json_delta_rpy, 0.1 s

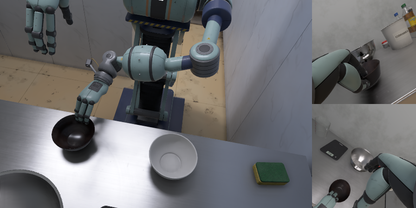R 576 -180 366, 0 0 -100, 100 0 0, 96, tips 15 -12 123, 21 106 124, 4 106 125, -13 107 122. L 593 -175 48, 53 -20 -82, -83 8 -55, 0, tips 16 -39 124, 22 -53 126, 5 -52 124, -12 -55 121. Camera 1010 88 714, -63 -3 -78, -16 98 9

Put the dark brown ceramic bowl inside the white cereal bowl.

{"left": {"position": {"x": 0.0, "y": 0.1, "z": 5.9}}}
